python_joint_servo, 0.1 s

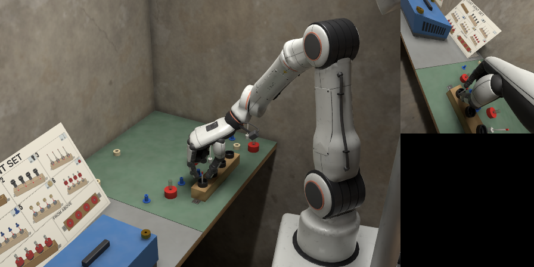R joints 49 7 130 50 53 -133, 457 -221 84, 11 3 -99, 93 35 11, 7, tips 21 45 177, 22 86 178, 9 62 98, -14 58 85, -31 57 77. Torso joints 568. Base. Camera 115 1012 959, 24 -84 -49, -96 -27 -1
arm.servo_j([0.863, 0.124, 2.278, 0.875, 0.931, -2.321])
arm.gripper.move(0.007)
arm.move_thumb(0.021, 0.045, 0.177)
arm.move_index(0.022, 0.086, 0.178)
arm.move_middle(0.009, 0.062, 0.098)
arm.move_ring(-0.014, 0.058, 0.085)
arm.move_little(-0.031, 0.057, 0.077)
torso.move(0.568)
base.move(0.000, 0.000, 0.000)

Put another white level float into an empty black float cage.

arm.servo_j([0.865, 0.110, 2.277, 0.860, 0.939, -2.307])
arm.move_thumb(0.021, 0.047, 0.176)
arm.move_middle(0.009, 0.062, 0.101)
arm.move_ring(-0.014, 0.058, 0.090)
arm.move_little(-0.031, 0.057, 0.081)
